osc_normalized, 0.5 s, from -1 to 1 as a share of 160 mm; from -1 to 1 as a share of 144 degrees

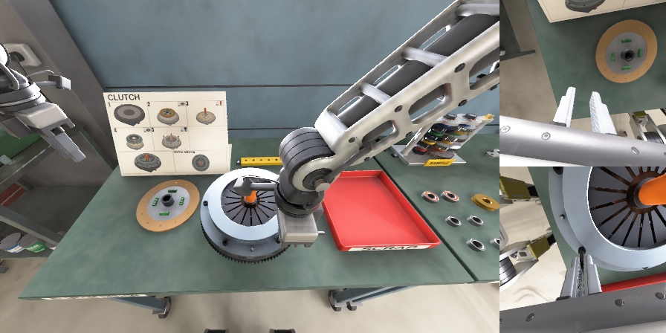R 271 -71 145, 0 0 -100, 100 0 0, 5. L 419 419 233, 0 0 -100, -34 -94 0, 24. Base. Head 0 45. Camera 121 0 491, 71 0 -71, 0 -100 0

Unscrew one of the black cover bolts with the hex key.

[0.008, -0.001, -0.014, 0.000, 0.000, 0.089, 0.99, 0.000, 0.000, 0.000, 0.000, 0.000, 0.000, 0.57, 0.000, 0.000, 0.000, 0.000, 0.000]
